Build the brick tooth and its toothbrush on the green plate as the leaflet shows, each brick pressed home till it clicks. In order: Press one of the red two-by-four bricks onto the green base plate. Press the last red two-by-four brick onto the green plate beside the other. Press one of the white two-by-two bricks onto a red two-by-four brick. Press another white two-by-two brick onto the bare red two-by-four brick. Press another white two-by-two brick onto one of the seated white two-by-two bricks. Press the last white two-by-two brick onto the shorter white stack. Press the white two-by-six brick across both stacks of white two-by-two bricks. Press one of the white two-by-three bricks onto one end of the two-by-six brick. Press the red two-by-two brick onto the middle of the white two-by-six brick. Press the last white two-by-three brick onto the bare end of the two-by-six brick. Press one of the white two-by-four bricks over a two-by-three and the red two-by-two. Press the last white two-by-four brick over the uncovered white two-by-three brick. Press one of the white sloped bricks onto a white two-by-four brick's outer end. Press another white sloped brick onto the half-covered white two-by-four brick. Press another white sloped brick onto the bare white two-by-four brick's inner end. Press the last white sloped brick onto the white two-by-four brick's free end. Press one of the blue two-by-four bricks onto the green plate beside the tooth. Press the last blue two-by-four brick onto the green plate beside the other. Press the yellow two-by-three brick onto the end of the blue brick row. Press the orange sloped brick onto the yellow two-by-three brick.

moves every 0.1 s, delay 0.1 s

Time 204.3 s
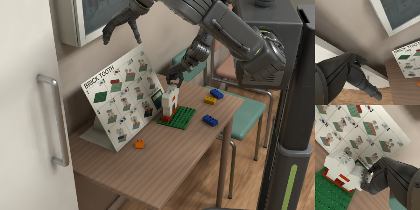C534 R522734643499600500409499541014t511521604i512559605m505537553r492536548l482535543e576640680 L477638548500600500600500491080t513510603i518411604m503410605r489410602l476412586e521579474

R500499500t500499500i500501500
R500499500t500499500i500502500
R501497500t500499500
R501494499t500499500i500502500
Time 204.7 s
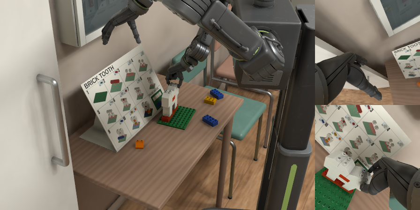C534 R521734643500600500409500540018t511518604i512561605m505537554r492536548l482535543e576640680 L476638548500600500600500491080t513510603i518411604m503410605r489410602l476412586e521579474

R501488499t501490500i500509500m500499503r500498502l500499503
R503482497500498501500t501489500i500510500m500500505r500499503
R512475491500490501500t501491500m500499506r500497504l501498505
R524473484500480500500i500502500m500500505r500499505l500500503
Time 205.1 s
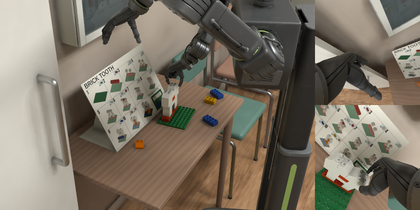C534 R522730643500600500408500539031t512510604i512570605m505537557r492535550l482534545e580638681 L476637548500600500600500491080t513510603i518411604m503410605r489410602l476412586e521578474

R534483475500468499500t500499500m500500504
R540497469500459499500r500501503l500500501
R538514467500454498500r500500502l500500501
R535526467500452498500
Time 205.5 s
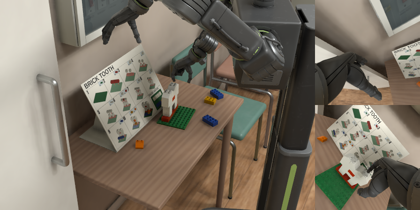C534 R532726635500600500400500505033t512508604i512570605m505537562r492534554l482534548e590633681 L477637548500600500600500491080t513510603i518411604m503410605r489410602l476412586e521579474

R534536468500452497500l500500501
R537542469500455498500l501499502
R544544473500463499500
R550544477499471500500
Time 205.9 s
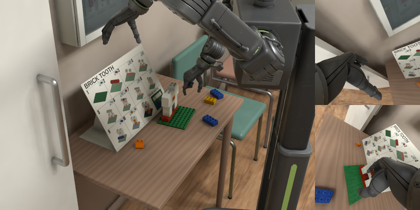C534 R543737625502600502411502455033t512508604i512570605m505537562r492533555l482533550e584638681 L476638548500600500600500491080t513510603i518411604m503410605r489410602l476412586e521579474

R550544482499479501500e485532494
R544544486498486502500
R531537491499492501500
R517528494499496501500
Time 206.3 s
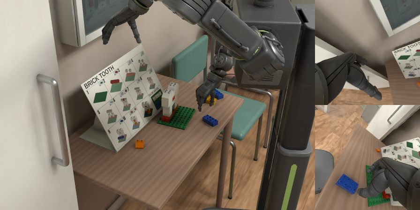C534 R558751620500600501423501436033t512508604i512570605m505537562r492533555l482533550e580648679 L476637548500600500600500491080t513510603i518411604m503410605r489410602l476412586e521578474

R507516497
R503508498
hold
hold
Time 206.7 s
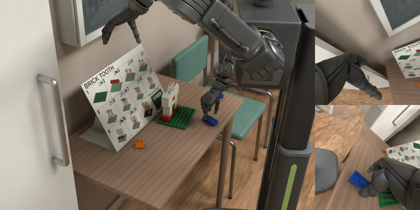C534 R560757619500600500425500434033t512508604i512570605m505537562r492533555l482533550e578652678 L476638548500600500600500491080t513510603i518411604m503410605r489410602l476412586e521578474

hold
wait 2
R501505500t500506500i500494500
R502510500
R502513500
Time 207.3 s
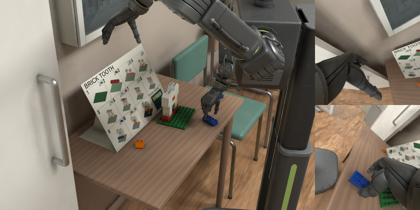C534 R561758619500600500425500434029t512510604i512568605m505537562r492533555l482533550e578653677 L476638548500600500600500491080t513510603i518411604m503410605r489410602l476412586e521578474

R502513500t500504500i500495500
R501509499t500504500
hold
Rt501503500i501496500
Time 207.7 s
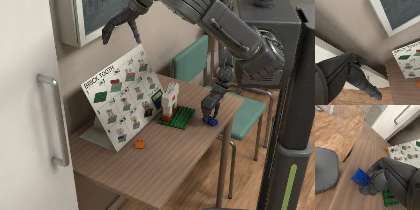C534 R561762619500600500425500434021t512515604i512562605m505537562r492533555l482533550e577656676 L476638548500600500600500491080t513510603i518411604m503410605r489410602l476412586e521578474

Rt501513498i502486497m500500498r500501498l500500498
Rt500501500i500498500m499500500r500501500l500500499
Ri500502500m500500501
Rm500500501r500500501l500500501
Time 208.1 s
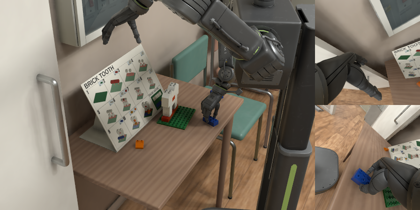C534 R561762619500600500425500434018t513518604i513559605m505537561r492534555l482533549e577656676 L476638548500600500600500491080t513510603i518411604m503410605r489410602l476412586e521578474

Ri500502500
hold
Ri499500500
R500496500t500505500i500496500
R499489500500501500500
R492481500500509500500i500495500
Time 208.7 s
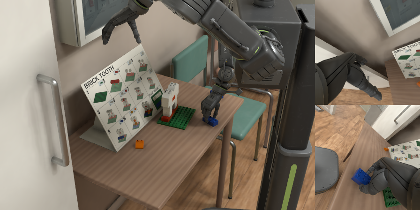C534 R561762619500600500425500434017t513519604i512561605m505537562r492534555l482533550e577655677 L476638548500600500600500491080t513510603i518411604m503410605r489410602l476412586e521578474

R480475499500521500500t500502499i500496499
R467475499500533500500t500507498i501492498m500500498r500500498l500500498
R458478499500543500500m500500497e490503498
R453484499500548500500r500500497l501500498
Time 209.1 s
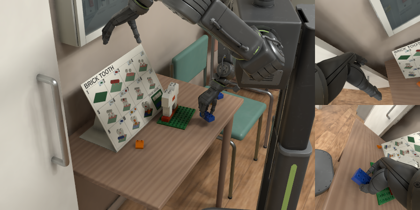C534 R554754619500600500411500454016t513519604i513559605m505537561r492534554l482533549e578653678 L476638548500600500600500491080t513510603i518411604m503410605r489410602l476412586e521578474

R451491499500550500500t501506499i501494499m500500497l501500498
R453499499501549500500i501495499m500500497r500500498
R456505499501546500500r500500498l500500498
R464511499501538500500m500500498r500500498
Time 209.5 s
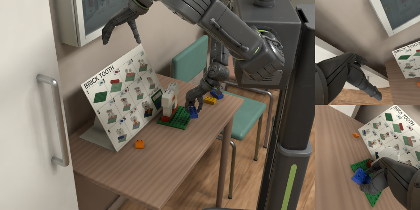C534 R536752620500600500401501514016t513519604i513559605m505537557r492534552l483533547e570660674 L476638548500600500600500491080t513510603i518411604m503410605r489410602l476412586e521578474

R474514499501528501500l500501499e478525482
R484515499501517501500r499501499
R492513499
R497510499
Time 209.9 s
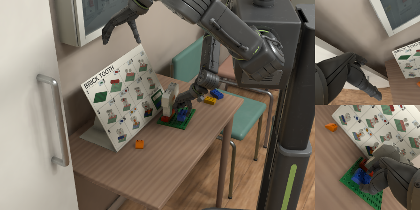C534 R529757619500600500407500538016t513519604i513560605m505537556r491535550l482534546e565667669 L476638548500600500600500491080t513510603i518411604m503410605r489410602l476412586e521578474

R500506499
hold
hold
hold
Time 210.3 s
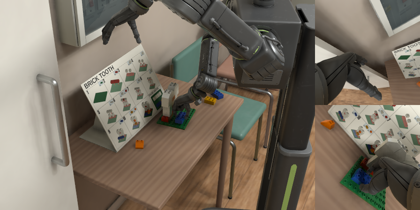C534 R529759619500600501408500538016t513519604i513560605m505537556r491535550l482534546e564668668 L476638548500600500600500491080t513510603i518411604m503410605r489410602l476412586e521578474

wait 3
R501500500501501499500
R502501500502501499500
R501502499
R501503499
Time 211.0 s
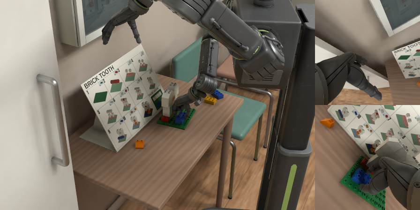C534 R529759619501600502408500539016t513519604i513560605m505537556r491535550l482534546e564669668 L476638548500600500600500491080t513510603i518411604m503410605r489410602l476412586e521578474

R501503499
R501503499
hold
hold
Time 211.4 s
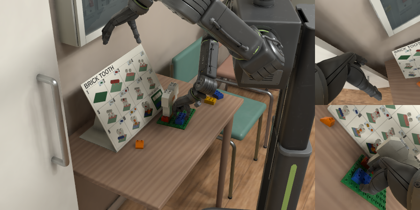C534 R529760619501600502408500539016t513519604i513559605m505537556r491535550l482534546e564669667 L476638548500600500600500491080t513510603i518411604m503410605r489410602l476412586e521578474

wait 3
R501504500t502515497i501486497m500500501
R501508500t504529490i504472490
R501512500t506541480i507462480m500500499r500501499l500500499
R501515500m500500498r500501498
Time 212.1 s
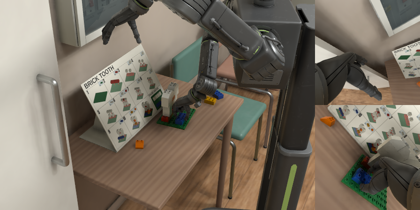C534 R529761619501600502408500539014t513521604i512558605m505537556r491535550l482534545e564670667 L476637548500600500600500491080t513510603i518411604m503410605r489410602l476412586e521578474

R501515500i508462480l500500498
Rt506540480m500500498r500501498l500501498
Rt506539480i508462480m500501498
hold
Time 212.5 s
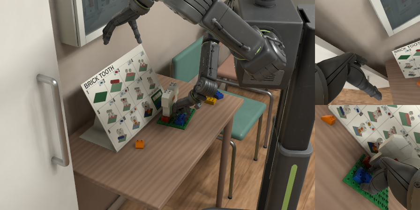C534 R529762619500600502408499539014t512522603i512559604m505537553r491536548l482535543e564671666 L477637547500600500600500491080t513510603i518411604m503410605r489410602l476412586e520578474

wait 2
R500505501t505531487i506469487
R501501501t501511497i502489497
R500500501t500499500i500501500
R501499501t500499500
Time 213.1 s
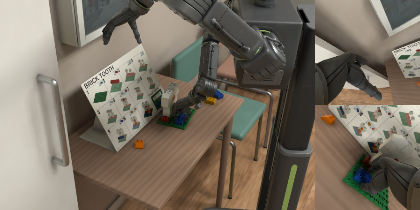C534 R529762619501600502408500539015t512521604i512559604m505538553r491536547l482535543e564671666 L476638548500600500600500491080t513510603i518411604m503410605r489410602l476412586e521578474

R501498501t500499500i500502500
R502495500t500499500i500502500
R502488500t500495500i500506501m500500501r500499501l500500501
R504481502t501488500i500511501m500499505l500499503
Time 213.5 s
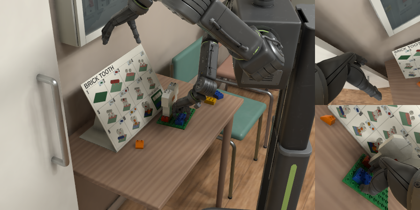C534 R529761619501600502408500539019t512518604i512562604m505538553r491536547l482535543e564670667 L476638548500600500600500491080t513510603i518411604m503410605r489410602l476412586e521578474

R514473511500496500500t501490501m500500505r500497503l500499502
R526469523500492500500i501504500m500500505r500499505l501498504e523463525
R539471537500488500500t500499500m500500505r500499505l500500503e535450530
R545477548500485501500
